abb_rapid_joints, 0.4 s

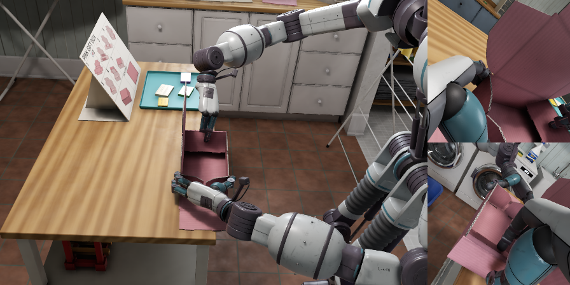R joints 57 49 -60 101 94 -58 -56, 608 -127 910, 7 10 -99, 1 99 10, 22, tips 21 30 153, 22 89 155, 9 54 92. L joints 19 37 -27 99 96 -32 18, 613 83 890, -7 -95 -31, -100 5 6, 119, tips 20 28 143, 31 -142 143, 7 -144 146. Torso joints 550. Base. Camera 647 1052 1772, -4 -79 -61, -100 1 6
T_ROB_R: MoveAbsJ [57.4,48.9,-60.3,100.8,93.6,-58.3,-55.5], vmax, fine, tool0;
T_ROB_R: g_MoveTo 21.8;
T_ROB_R: Set_thumb [21.1,29.5,153.3];
T_ROB_R: Set_index [21.8,89.4,155.4];
T_ROB_R: Set_middle [9.0,54.1,92.4];
T_ROB_L: MoveAbsJ [19.5,36.8,-26.8,99.2,95.5,-32.0,18.3], vmax, fine, tool0;
T_ROB_L: g_MoveTo 119.0;
T_ROB_L: Set_thumb [20.1,27.5,142.9];
T_ROB_L: Set_index [31.2,-142.2,143.5];
T_ROB_L: Set_middle [7.4,-143.5,146.5];
Set_torso [549.5];
Set_base [0.0,0.0,0.0];

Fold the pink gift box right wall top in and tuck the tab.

T_ROB_R: MoveAbsJ [59.0,48.4,-61.9,101.1,90.0,-60.1,-52.6], vmax, fine, tool0;
T_ROB_R: g_MoveTo 20.7;
T_ROB_R: Set_thumb [21.1,29.9,152.7];
T_ROB_R: Set_index [21.8,86.8,154.5];
T_ROB_R: Set_middle [8.9,53.9,91.9];
T_ROB_L: MoveAbsJ [19.6,36.9,-26.9,99.3,95.3,-31.9,18.6], vmax, fine, tool0;
T_ROB_L: Set_thumb [20.7,27.2,143.0];
T_ROB_L: Set_index [31.2,-140.3,144.4];
T_ROB_L: Set_middle [7.3,-142.6,147.4];
Set_base [-0.1,-0.1,0.0];
